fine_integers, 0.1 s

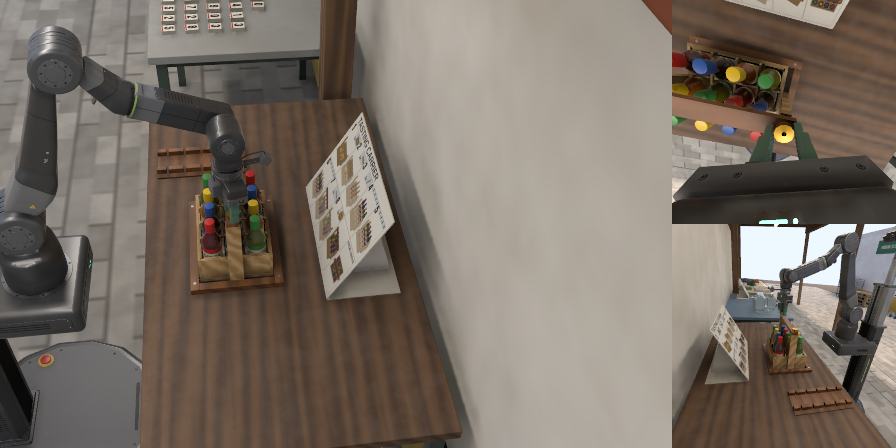R 539 -9 246, 0 0 -100, 31 -95 0, 28. Base. Camera 547 -1295 1500, 13 69 -71, 99 -15 4
53862,-912,24619,-31027,-4859,-10,2792,0,0,0

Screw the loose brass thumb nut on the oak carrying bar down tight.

53873,-897,24552,-31022,-4879,-5,3744,8,13,1
